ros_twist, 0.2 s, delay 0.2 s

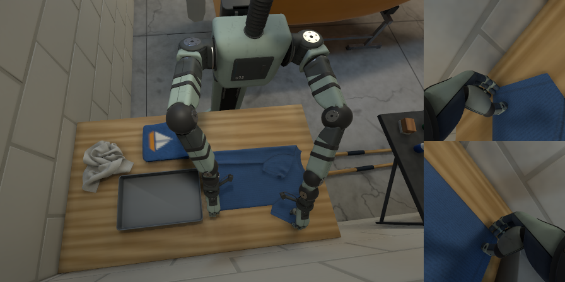R 590 -176 20, 1 0 -100, 100 0 1, 29, tips 12 19 104, 18 60 106, 3 60 105, -10 61 102. L 682 162 18, 0 -1 -100, -100 0 0, 29, tips 13 -19 104, 18 -60 105, 4 -60 105, -10 -60 102. Base. Camera 636 -225 982, -35 7 -94, 11 99 3

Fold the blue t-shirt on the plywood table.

right_twist: {linear: {x: -0.001, y: -0.003, z: -0.014}, angular: {x: 0.00, y: 0.00, z: 0.00}}
right_gripper: {position: 0.029}
right_thumb: {thumb_x: 0.000, thumb_y: 0.000, thumb_z: 0.000}
right_index: {index_x: 0.000, index_y: 0.000, index_z: 0.000}
right_middle: {middle_x: 0.000, middle_y: 0.000, middle_z: 0.000}
right_ring: {ring_x: 0.000, ring_y: 0.000, ring_z: 0.000}
left_twist: {linear: {x: -0.003, y: -0.002, z: -0.015}, angular: {x: 0.00, y: 0.00, z: 0.00}}
left_gripper: {position: 0.029}
left_thumb: {thumb_x: 0.000, thumb_y: 0.000, thumb_z: 0.000}
left_index: {index_x: 0.000, index_y: 0.000, index_z: 0.000}
left_middle: {middle_x: 0.000, middle_y: 0.000, middle_z: 0.000}
left_ring: {ring_x: 0.000, ring_y: 0.000, ring_z: 0.000}
cmd_vel: {linear: {x: 0.000, y: 0.000}, angular: {z: 0.00}}
